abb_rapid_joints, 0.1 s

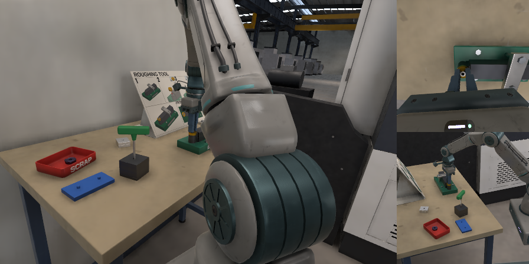R joints 16 39 -22 87 16 57 117, 554 -294 86, 1 0 -100, 35 -94 1, 12. Torso joints 520. Base. Camera -47 198 338, 71 -62 -32, -63 -77 8
MoveAbsJ [16.5,38.6,-21.6,86.6,16.2,57.1,117.0], vmax, fine, tool0;
g_MoveTo 11.6;
Set_torso [519.8];
Set_base [0.0,0.0,0.0];

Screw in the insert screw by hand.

MoveAbsJ [14.8,38.9,-24.0,86.8,17.9,57.3,125.3], vmax, fine, tool0;
g_MoveTo 0.0;
